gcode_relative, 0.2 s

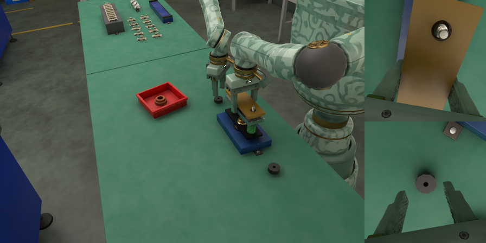R 368 -216 62, 0 0 -100, 77 64 0, 52. L 372 -16 112, 0 0 -100, 100 -3 0, 56. Base. Camera 774 669 687, -21 -75 -62, -94 33 -8

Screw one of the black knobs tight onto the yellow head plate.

T1 G91 G1 X0.1 Y0.0 Z-3.5
T2 G91 G1 X0.0 Y0.0 Z0.0 A0.0 B0.0 C0.0 S45.5
